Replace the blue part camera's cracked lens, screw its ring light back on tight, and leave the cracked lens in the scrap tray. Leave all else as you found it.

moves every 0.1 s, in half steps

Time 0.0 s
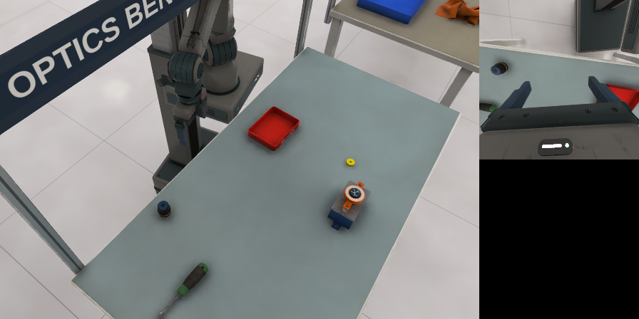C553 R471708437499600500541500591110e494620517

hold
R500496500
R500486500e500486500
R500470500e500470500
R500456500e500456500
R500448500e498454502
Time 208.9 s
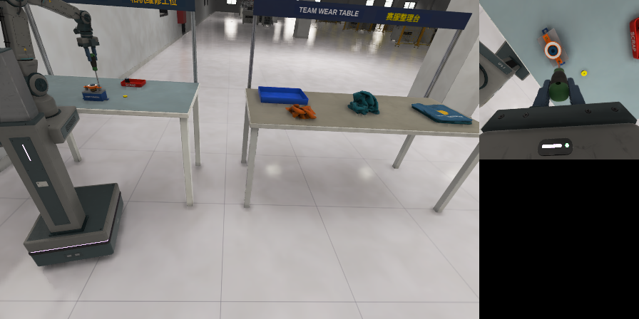C534 R276598649500600500549500587031e245515571

R498502499500598500500
R498490499500554500500
R499484502500494500500
R499486502500436500500
R501496503500400500500
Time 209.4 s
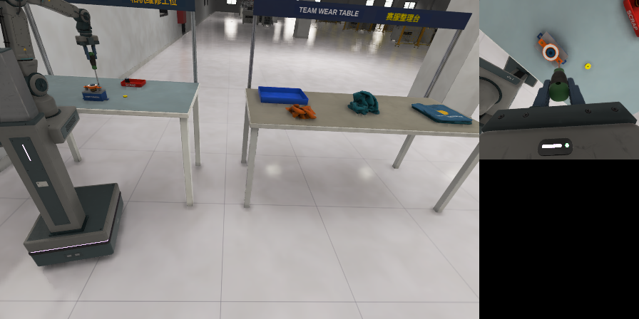C534 R275596649500600500553500585031e245515570

R503500499502388501500
R503498499502386501500
R502498501502384501500
R500500504500384500500
R500500504500384500500
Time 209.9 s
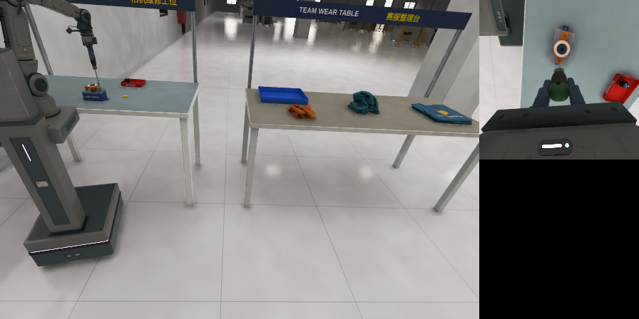C534 R276596650500600500459500591031e246515570

R499500502500386500500
R499500502500386500500
R499500497503384499500
R500498500502384501500
R497498501500384500500
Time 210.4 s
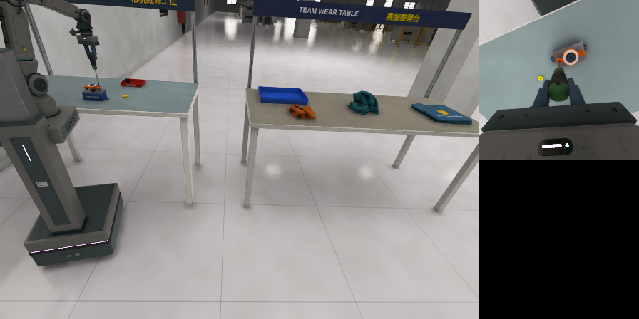C534 R276596650500600500401500515031e246515570

R498500504500386500500
R496500500501386498500
R499498497502384501500
R499498497502384501500
R499500502500384500500
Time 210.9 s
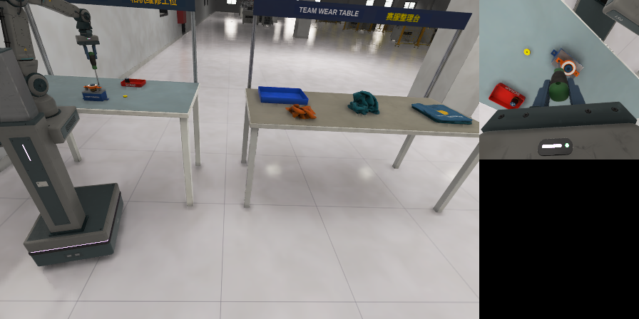C534 R275596650500600500434500425031e246515570

R496500498501386498500
R496500498501384498500
R501500498502384501500
R502498496502384501500
R500498500500386500500
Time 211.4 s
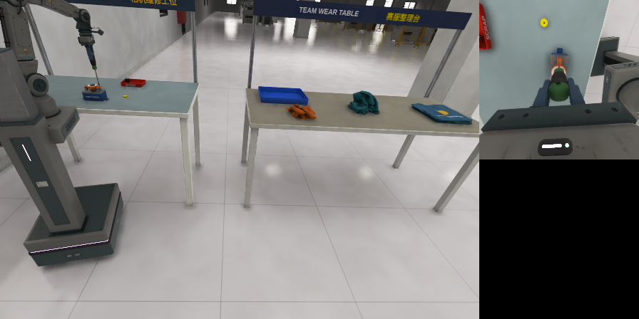C534 R275596650500600500527500404031e246514570

R500498500500386500500
R500506500500408500500
R502518496502450501500
R500520496
hold
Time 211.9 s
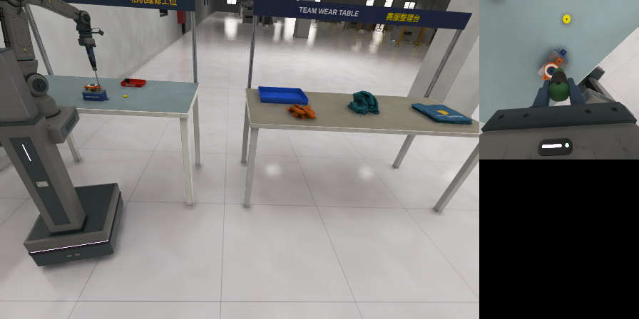C534 R275598649500600501571501430031e246514570

hold
hold
R498508504498546499500
R498508504498590499500
R499508506498614499500
R501508503500616500500
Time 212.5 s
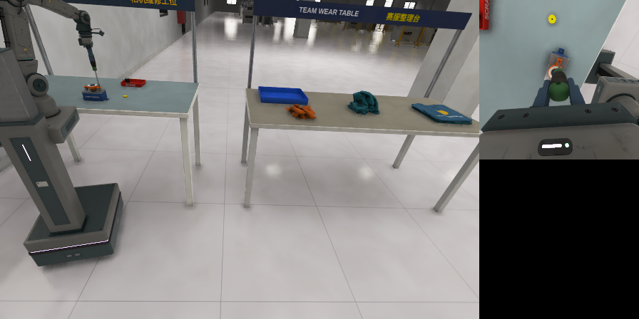C534 R275598650500600500531500405031e246515571

R501508503500618500500
R502508501500618500500
R502508501500618500500
R502508501500618500500
R502508501500618500500
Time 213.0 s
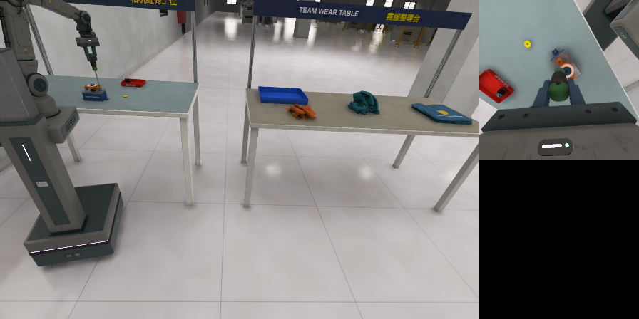C534 R275598650500600500437500422031e246515571

R501508503498616499500
R504508502497616501500
R504508500499618502500
R503508499500618500500
R500508500498618499500
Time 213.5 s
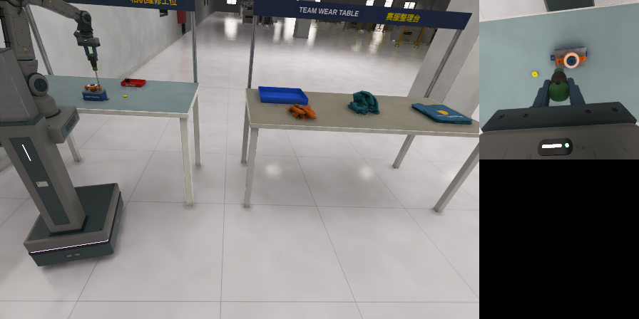C534 R276598650499600500401499510031e246515571

R500508500498618499500
R499508497500618500500
R501508498500618500500
R499508497500618500500
R501508498499618502500
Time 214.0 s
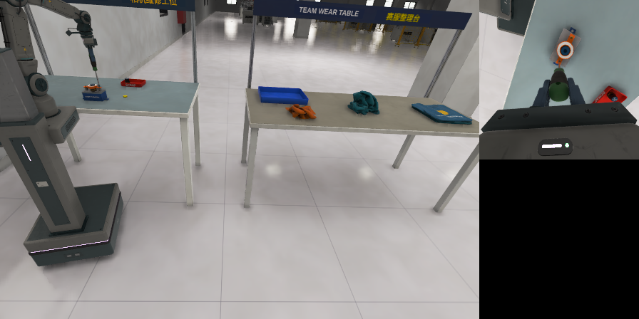C534 R276598650500600500455500589031e245515571

R501508498499618502500
R499508502497618501500
R496508500498618499500
R496508498500616500500
R498506499500610500500
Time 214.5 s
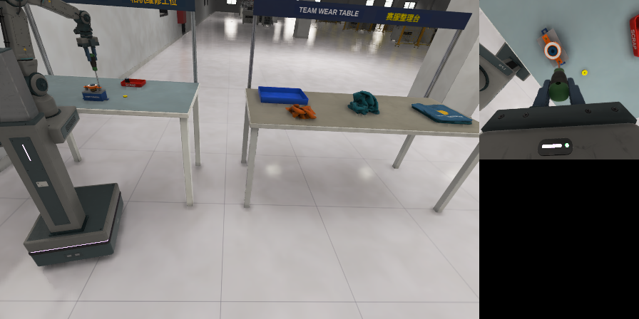C534 R275598649500600500550500587031e245515571

R500498500499574502500
R497490501500526500500
R499488502500462500500
R501492498502416501500
R501498503500392500500
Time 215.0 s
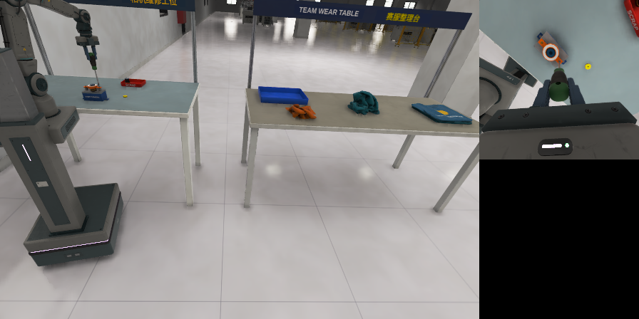C534 R275597649500600500553500585031e245515570

R504498500502386501500
R501498503500384500500
R501500503500384500500
R501500503500384500500
R503500499502386501500
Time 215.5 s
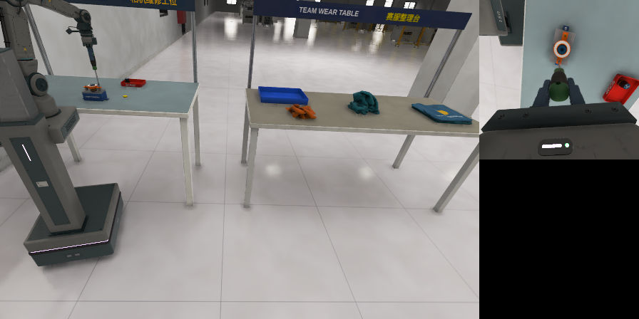C534 R276597650500600500458500591031e245515571

R502500501502386501500
R495500502501384498500
R495498502501384498500
R499498502500386500500
R500498500500386500500
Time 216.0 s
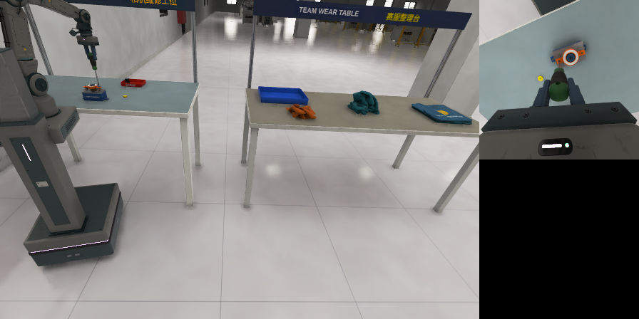C534 R275597650500600500401500515031e245515571

R499500502500384500500
R500500500502384501500
R501500498502384501500
R499500502500384500500
R494500499501384498500
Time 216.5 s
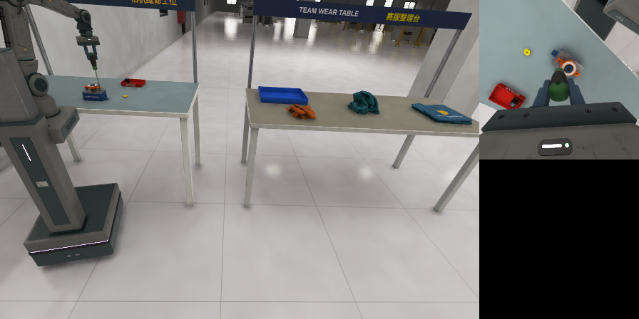C534 R275597650500600500434500425031e246515571

R496500498501386498500
R502498496502386501500
R500498500500386500500
R500500500500384500500
R498500499500384500500
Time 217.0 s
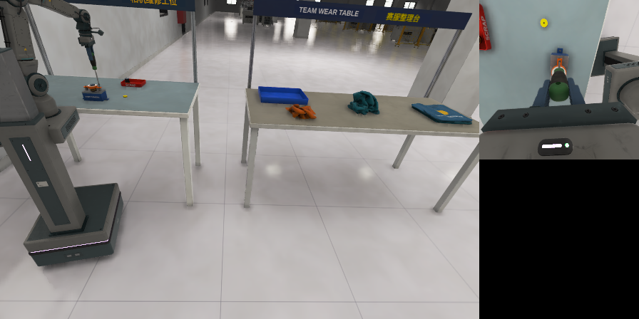C534 R275597650500600500527500404031e246515570

R500500496502392501500
R501508498502430501500
R500516500500470500500
R499514502
R499508502
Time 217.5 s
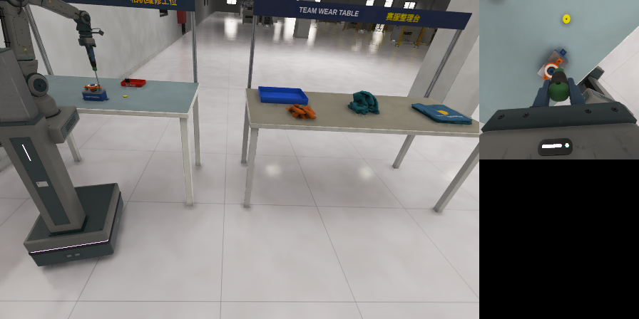C534 R275598650500600500571500430031e246515571

hold
hold
R499508502500544500500
R501508503500588500500
R501508503500614500500
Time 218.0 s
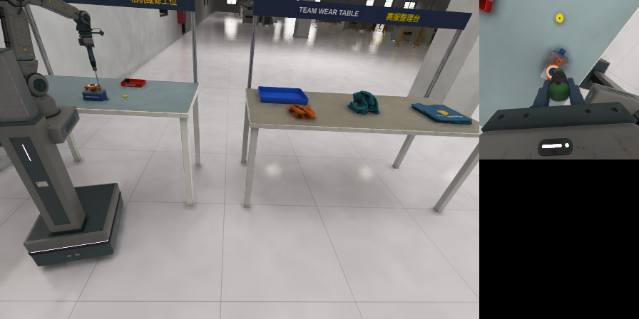C534 R275598650500600500550500413031e246515571

R501508503500618500500
R501508503500618500500
R502508501500618500500
R502508501500618500500
R502508501500618500500
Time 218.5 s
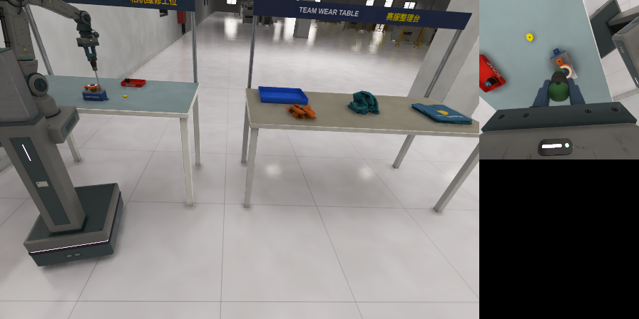C534 R275598650500600500454500411031e246515571

R502508501500618500500
R503508499500618500500
R501508503498618499500
R501508503498618499500
R501508503498618499500
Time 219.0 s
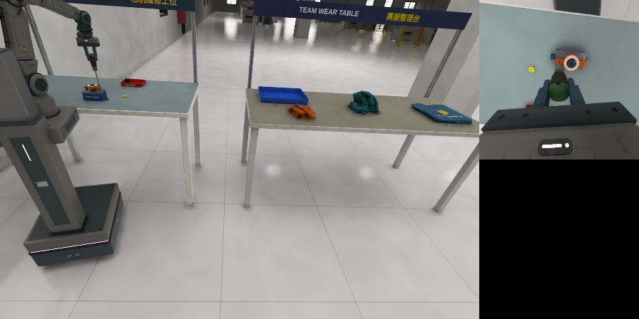C534 R275598650500600500400500490031e245515572

R503508499500618500500
R503508495502618501500
R501508498500616500500
R499508497500616500500
R502508501497618501500
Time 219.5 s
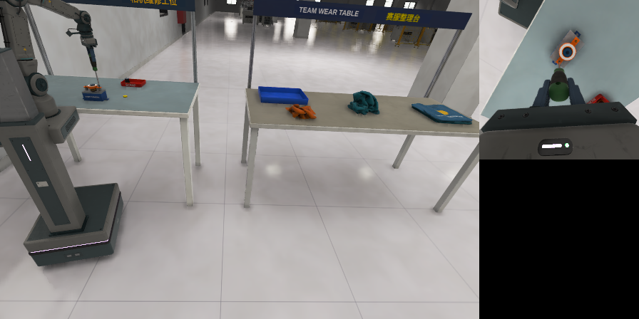C534 R275599650500600500437500578031e245515571

R501508498499618502500
R497508496500618500500
R497508496500618500500
R496508500498618499500
R498508504497618501500
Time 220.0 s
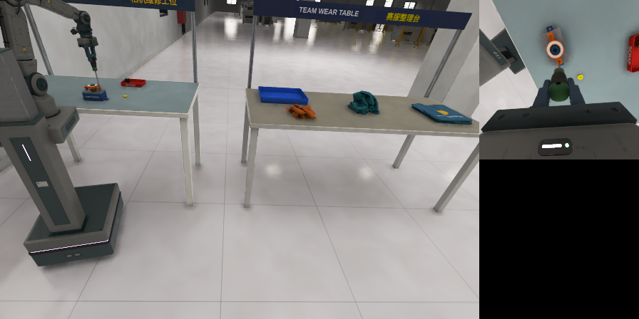C534 R275599649500600501532499595031e245515571

R500506500499610502500
R499498497502574501500
R497490501500526500500
R499488502500464500500
R502492501500416500500
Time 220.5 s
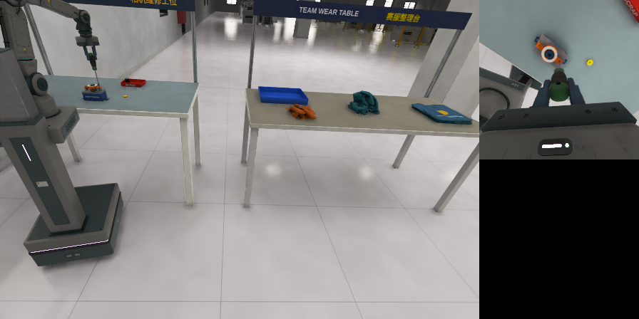C534 R275597649500600500568500574031e244515571

R505498498502390501500
R502498501500386500500
R499500502500386500500
R501500503500384500500
R501500503500384500500
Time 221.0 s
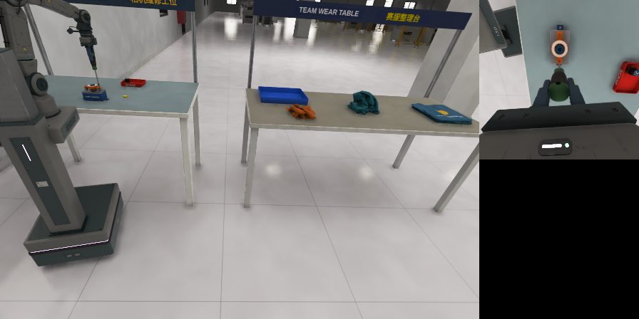C534 R275597649500600500478500597031e245515571

R501498503500384500500
R499498502500386500500
R501500498502386501500
R500500500502384501500
R498500504500384500500
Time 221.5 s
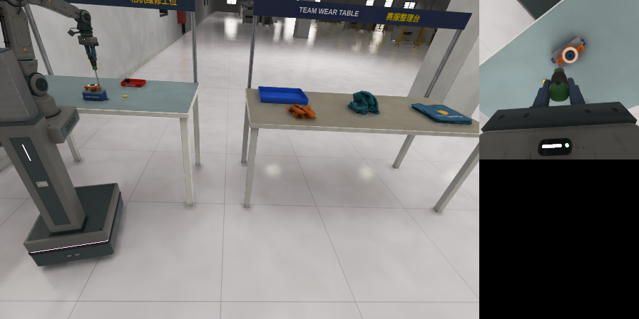C534 R276597650500600500406500534031e245515571

R500498504500384500500
R498500504500386500500
R498498499502386501500
R497500496503384499500
R497500496503384499500
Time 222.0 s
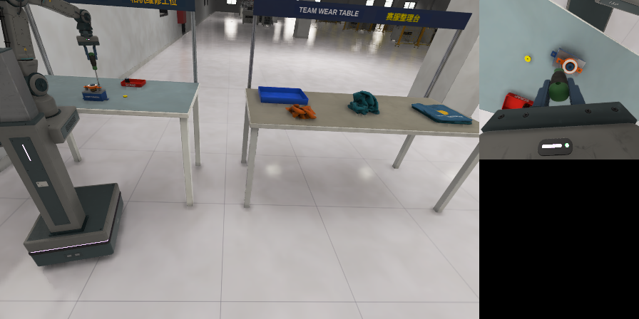C534 R275597650500600500420500440031e245515571

R497500501500384500500
R500498500500386500500
R500500500500386500500
R501498498502384501500
R499498497502384501500
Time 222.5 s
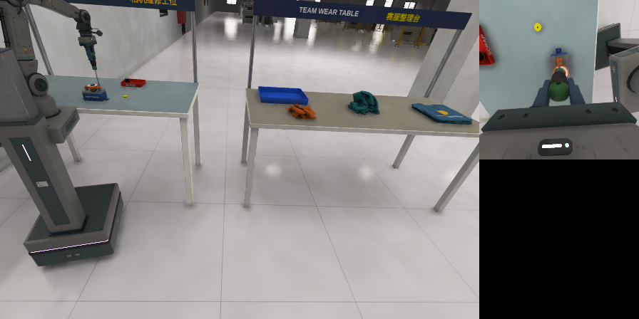C534 R275597650500600500507500400031e246515571

R499500502500384500500
R496502498501392498500
R496510498501430498500
R502516496502470501500
R504514497
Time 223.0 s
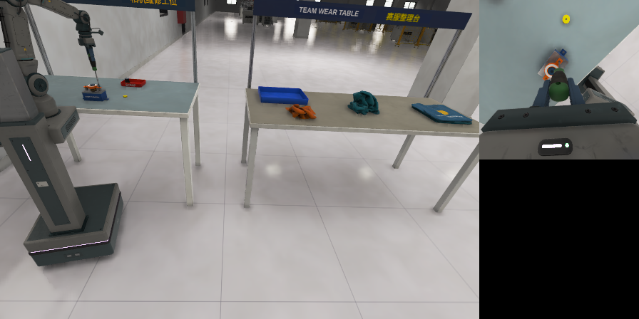C534 R274599649500600500571500429031e246515571

hold
hold
R499506502500546500500
R497506505498590499500
R499506506498614499500
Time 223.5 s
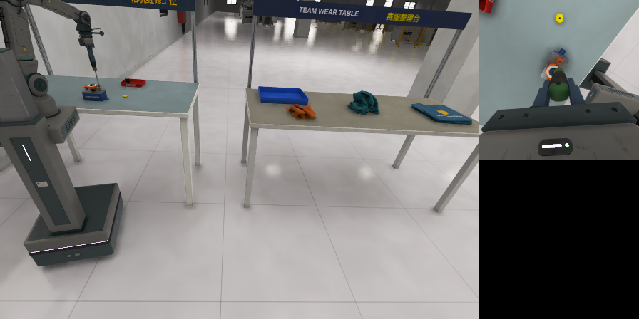C534 R275599650500600500549500413031e246515571

R501506503500616500500
R503506499502618501500
R502506501500618500500
R500506504498618499500
R500506504498618499500
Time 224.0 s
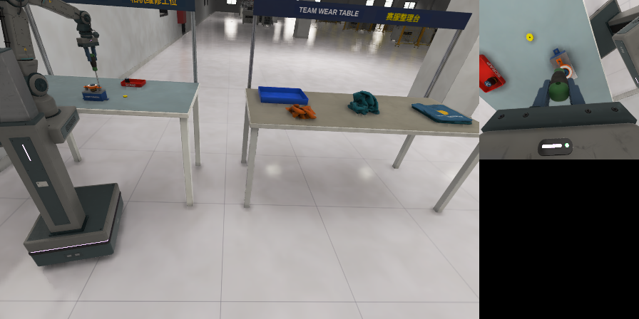C534 R275599650500600500454500411031e245515572

R502506501500618500500
R504506500500618500500
R503506499500618500500
R503506499500618500500
R503506499500616500500
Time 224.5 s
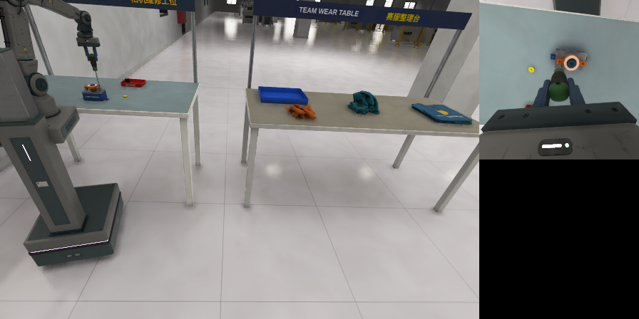C534 R275599650500600500400500491031e245515572

R501506498500616500500
R500506500498618499500
R500506500498618499500
R499506497500618500500
R499506497500618500500
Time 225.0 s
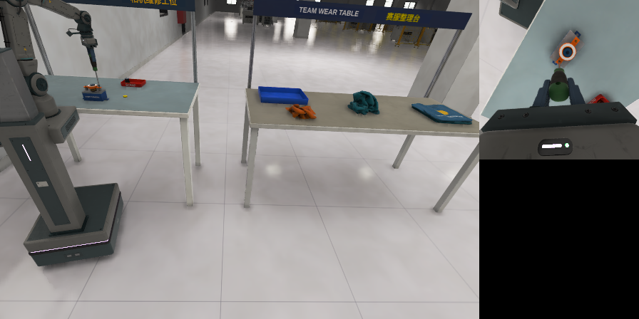C534 R276599650500600500438500578031e245515571

R499506497500618500500
R501506498499618502500
R501506498499618502500
R496506498500618500500
R496506500498618499500
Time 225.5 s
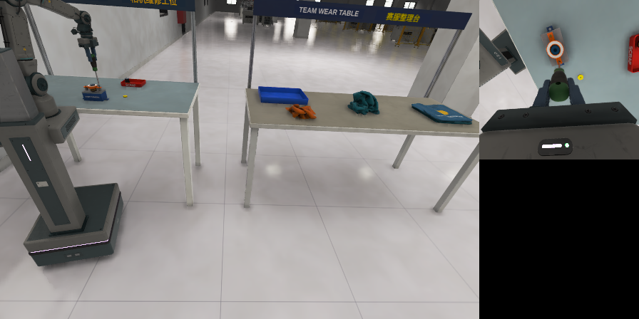C534 R275599649500600500532500595031e244515571

R496506498500610500500
R500496500499574502500
R502488501499526502500
R500488500500464500500
R502494501500416500500
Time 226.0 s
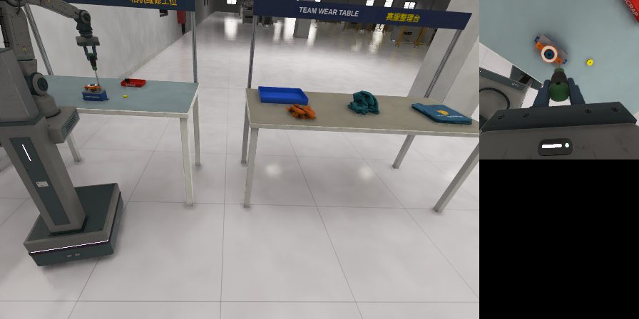C534 R275597649500600500568500573031e244515570

R502498501500390500500
R501500503500386500500
R502500501502384501500
R503498499502384501500
R501498503500384500500
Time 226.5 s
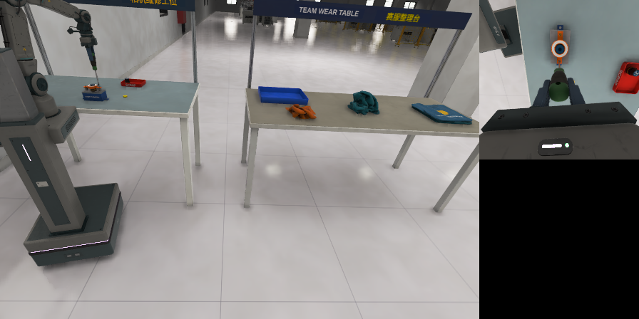C534 R276597649500600500477500597031e245515571

R500500504500386500500
R498500504500386500500
R502498501502386501500
R498498499503384499500
R498498499503384499500
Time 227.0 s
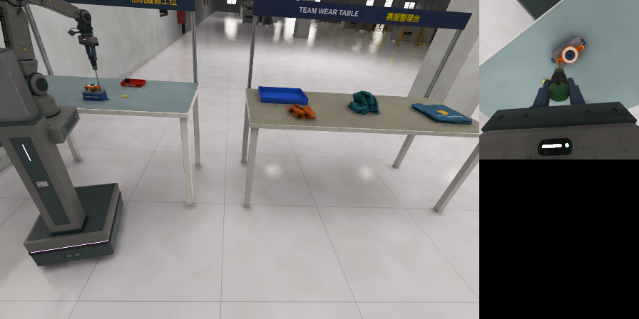C534 R276597650500600500406500534031e245515571

R499500502500384500500
R499500502500384500500
R498500504500386500500
R496498500501386498500
R497498501500384500500
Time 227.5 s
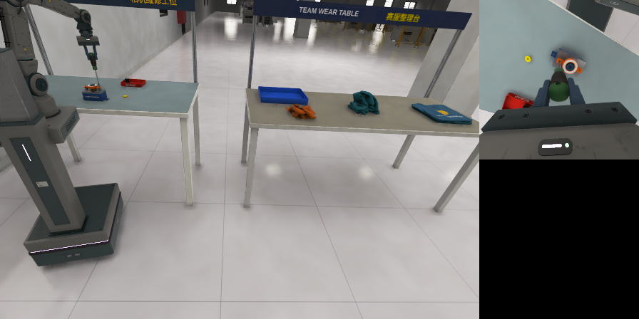C534 R275597650500600500420500440031e245515571

R497500501500384500500
R501500498502384501500
R499500497502386501500
R499498497502386501500
R498500499500384500500
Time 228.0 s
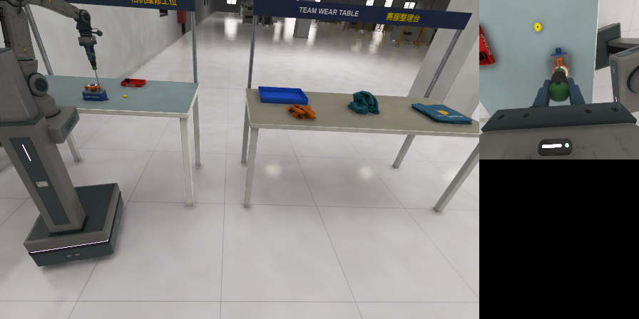C534 R275597650500600500507500400031e245515571

R496500498501384498500
R498502495503392499500
R502508496502430501500
R501516498500470500500
R499514502
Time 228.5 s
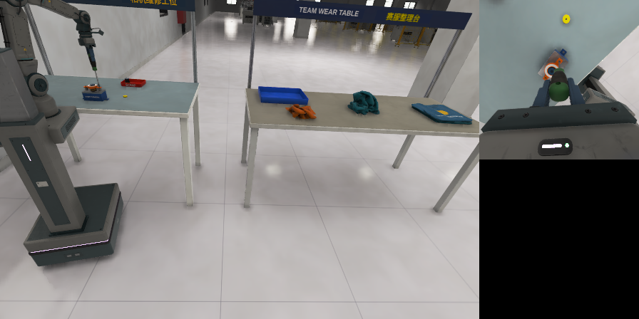C534 R275599649500600500571500429031e246515570

R497506501
hold
R501506503499500502500
hold
hold
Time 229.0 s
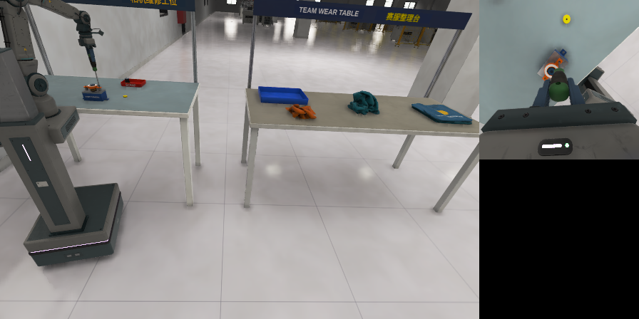C534 R275599650500600500571500430031e246515571

R500506500
R499506502500524500500
R499506502500568500500
R499506502500602500500
R501506503500616500500
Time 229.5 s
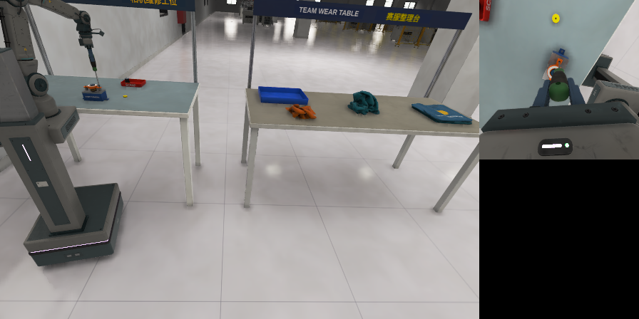C534 R275599650500600500540500409031e245515571

R501506503500616500500
R501508503500618500500
R502508501500618500500
R502508501500618500500
R502508501500618500500
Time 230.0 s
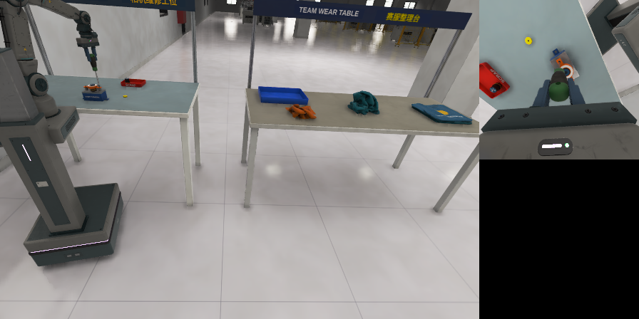C534 R275599650500600500445500416031e245515571

R503508499500618500500
R503508499500618500500
R504508500499616502500
R504508502497618501500
R500508500498618499500
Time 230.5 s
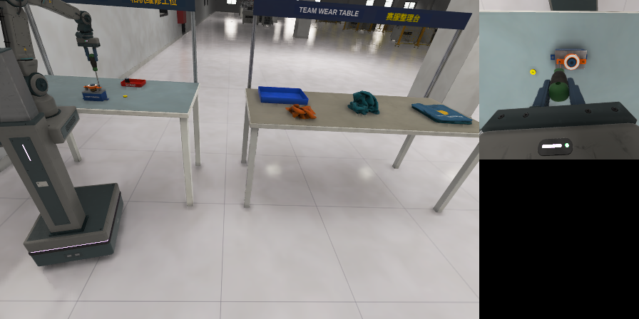C534 R276599650499600500400499500031e245515572

R500508500498618499500
R502508496500618500500
R499508497500618500500
R498508499498616499500
R498508499498616499500
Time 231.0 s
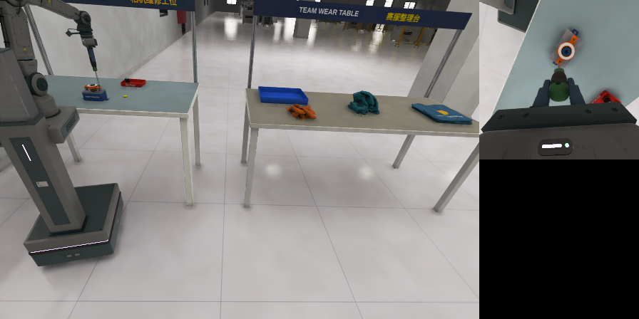C534 R275599650501600500446500584031e245515571

R501508498499618502500
R498508499500618500500
R496508498500618500500
R496508498500618500500
R500508500499618502500
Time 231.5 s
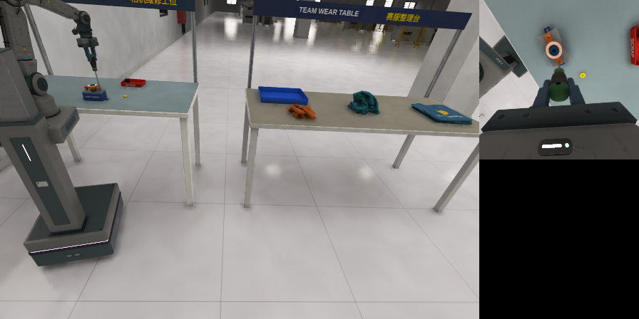C534 R275599649501600500541499591031e244515571

R499502502499594502500
R502492501499552502500
R499488502500494500500
R501488498502438501500
R499496502500400500500
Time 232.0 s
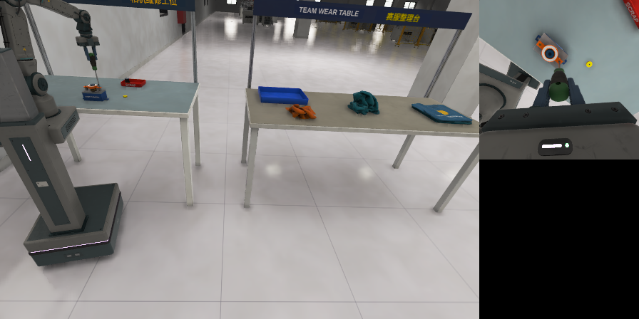C534 R275597649500600500561500579031e244515571

R502500501500386500500
R502500501500384500500
R503500499502386501500
R502498501502386501500
R501498503500384500500
